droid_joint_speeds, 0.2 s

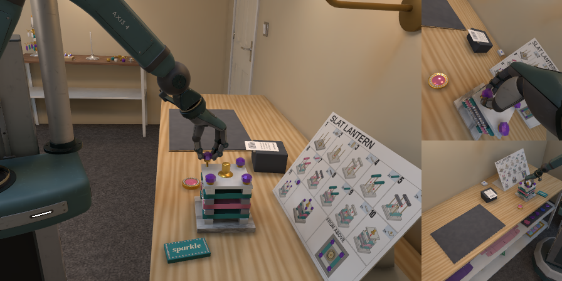R joints -87 17 119 9 -1, 70 512 167, 1 -5 -100, 4 100 -5, 19, tips 16 28 124, 21 63 125, 4 61 126. Torso joints 615. Base. Camera 766 121 545, -80 46 -39, 48 88 5

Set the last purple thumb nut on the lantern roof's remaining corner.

[0.00, 0.03, 0.00, -0.03, 0.00, 0.96, 0.000, 0.000, 0.000, 0.000, 0.000, 0.000, 0.000, 0.000, 0.000, 0.000, 0.000, 0.000, 0.00]
